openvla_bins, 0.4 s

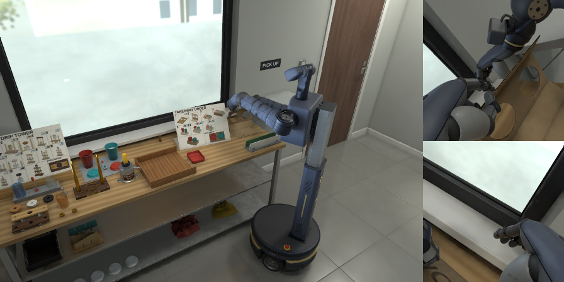R 215 -257 2580, -40 77 50, -63 -63 46, 96, tips 15 -12 123, 21 105 124, 4 106 126, -12 107 121, -28 104 103. L 199 -222 2422, 11 66 74, -12 75 -65, 0, tips 33 -78 94, 29 -110 121, 6 -40 64, -10 -37 59, -22 -38 54. Base. Camera 2041, 1 -86 -51

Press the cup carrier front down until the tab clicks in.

120 145 129 128 128 128 255 128 128 128 128 128 128 128 128 128 128 128 128 128 128 128 143 153 106 128 128 128 0 128 128 128 128 128 128 128 128 128 128 128 128 128 128 128 128 128 128
